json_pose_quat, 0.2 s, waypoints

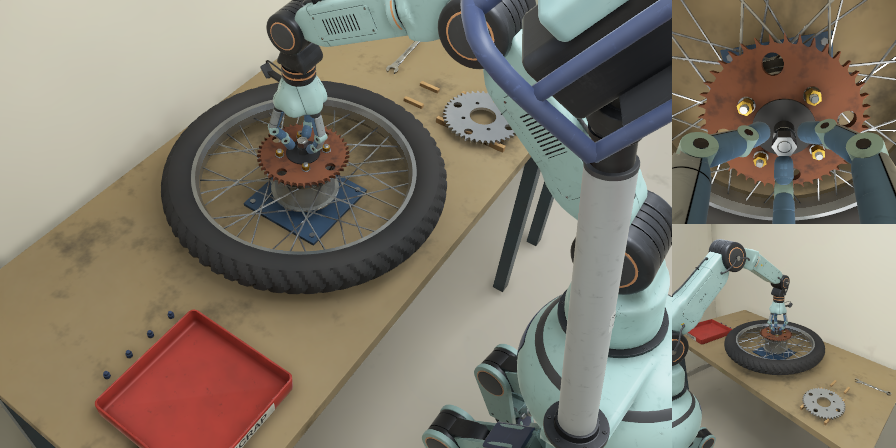R 551 54 161, 0 0 -100, -57 -82 0, 29, tips 0 -23 147, 20 11 146, -19 11 147. Base. Camera -168 777 1083, 44 -49 -75, -76 -66 -1
{"arm": {"position": [0.551, 0.054, 0.161], "rotation": [0.001, 0.954, -0.299, 0.002], "gripper": 0.029, "thumb": [0.000, -0.023, 0.147], "index": [0.020, 0.011, 0.146], "middle": [-0.019, 0.011, 0.147]}, "base": [0.000, 0.000, 0.000]}

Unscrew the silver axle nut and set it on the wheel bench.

{"arm": {"position": [0.551, 0.054, 0.162], "rotation": [0.002, 0.956, -0.295, 0.002], "gripper": 0.019, "thumb": [0.000, -0.018, 0.147], "index": [0.016, 0.009, 0.146], "middle": [-0.014, 0.008, 0.147]}}
